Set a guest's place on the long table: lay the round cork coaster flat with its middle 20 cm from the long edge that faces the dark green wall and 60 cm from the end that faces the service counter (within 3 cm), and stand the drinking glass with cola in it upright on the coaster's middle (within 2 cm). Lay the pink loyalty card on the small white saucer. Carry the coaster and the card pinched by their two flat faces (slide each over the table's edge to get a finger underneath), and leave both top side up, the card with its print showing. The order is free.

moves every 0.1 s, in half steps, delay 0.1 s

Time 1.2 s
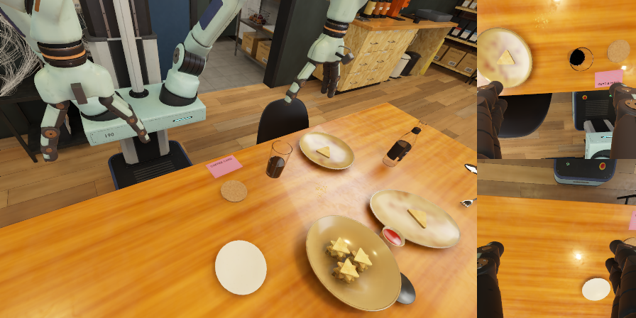C544 R436584345500600500585500553152t500408677i515590678m485590678e368508403 L570576415500600500415500447152t500592677i515409678m485409678e511516480

hold
R500496500 L500496500
R500488500e500488500 L500488500e500490500
R500478500e500476500 L500478500e500476500
R500466500e500464500 L500468500e500464500
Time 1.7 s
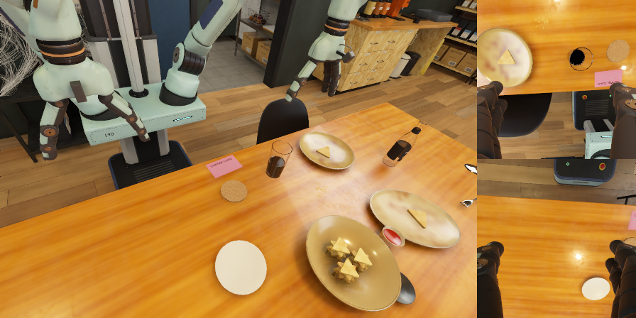C544 R436582345500600500585500553152t500408677i515590678m485590678e369506403 L570574415500600500415500447152t500592677i515409678m485409678e511514480

R500458500e500460500 L500458500e500458500
R500450500e500456500 L500448500e500456500
R500444500e499456502 L498444499e499456497
R500450500e499456502 L500450500e499458497
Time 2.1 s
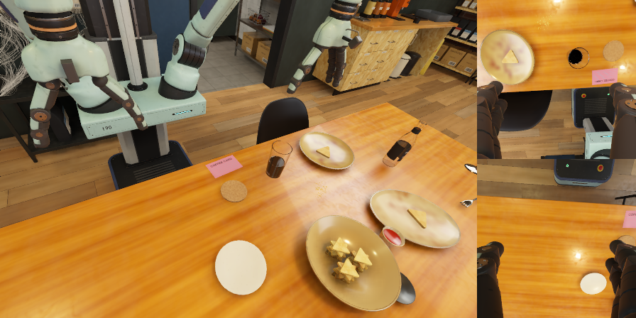C544 R436571345500600500585500553152t500408677i515590678m485590678e369497403 L570563415500600500415500447152t500592677i515409678m485409678e511505480

R500456500e500458500 L500456500e500458500
R500458500e500458500 L500458500e500458500
R499460502e500458500 L500460500e499458502
R499460502e500458500 L500458500e500458500
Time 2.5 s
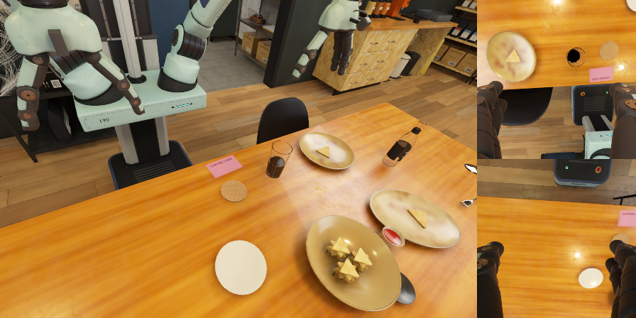C544 R436562345500600500585500553152t500408677i515590678m485590678e369488403 L570554415500600500415500448152t500592677i515409678m485409678e511496480

R500460500e500458500 L499460502e499458502
R500458500e500458500 L500458500e500458500
R500456500e500458500 L500458500e500458500
R500456500e500458500 L500456500e500458500
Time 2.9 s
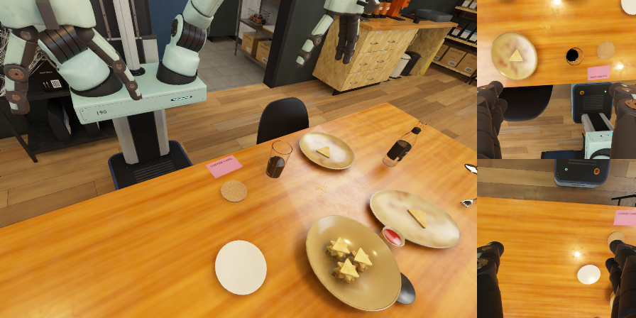C544 R436553345500600500585500553152t500408677i515590678m485590678e369479403 L570545415500600500415500447152t500592677i515409678m485409678e511487480

R500460500e500458500 L500460500e500458500
R500460500e500458500 L500458500e500458500
R500460500e500458500 L500460500e500458500
R500458500e500458500 L500460500e499458502
